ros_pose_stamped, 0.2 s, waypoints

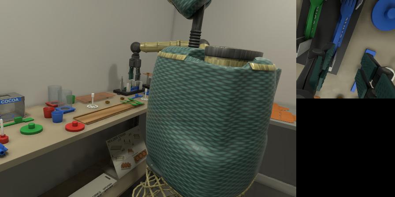R 781 -258 137, 0 -3 -100, -93 -36 1, 46. Base. Camera -468 664 404, 73 -63 -26, -63 -77 10
pose: {position: {x: 0.7807, y: -0.2576, z: 0.1369}, orientation: {x: 0.823, y: -0.567, z: 0.008, w: 0.010}}
gripper: {position: 0.0461}
base: {forward: 0.0000, left: 0.0000, turn_left: 0.000}

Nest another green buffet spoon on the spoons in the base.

pose: {position: {x: 0.7352, y: -0.2260, z: 0.1545}, orientation: {x: 0.884, y: -0.467, z: 0.001, w: 0.015}}
base: {forward: 0.0001, left: 0.0000, turn_left: 0.000}
